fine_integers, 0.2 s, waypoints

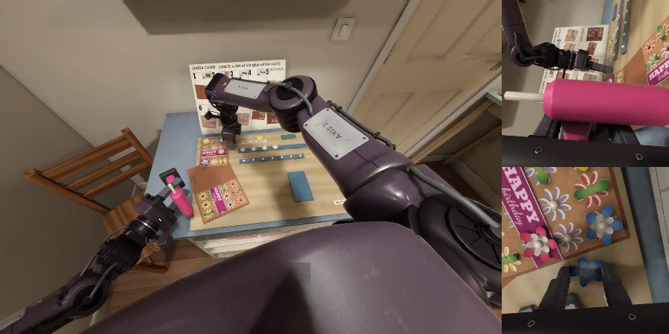R 644 -152 25, 0 0 -100, 86 -52 0, 38. L 428 77 142, 67 -74 -11, -20 -3 -98, 47. Base. Head -23 55. Camera 123 -26 599, 53 -22 -82, -38 -92 0
64440,-15200,2518,27332,15443,6,3812,42751,7723,14180,-9243,18880,-18039,4697,0,0,0,-3948,9592

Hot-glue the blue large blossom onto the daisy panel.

64436,-15198,3692,27265,15463,-62,3425,43374,1215,14605,-9232,18876,-18039,4631,-29,-11,-3,-3946,9592
